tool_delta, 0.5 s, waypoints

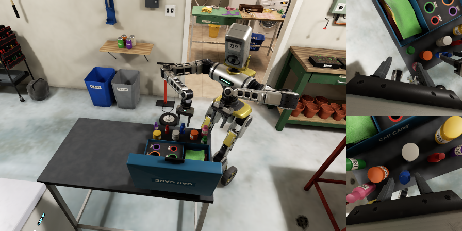R 101 957 1038, -7 97 -25, -96 0 27, 55. L 292 849 934, -25 94 -24, -70 0 72, 64. Base. Camera 1040, 2 65 76, 100 -4 0

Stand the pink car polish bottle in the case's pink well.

R492501533
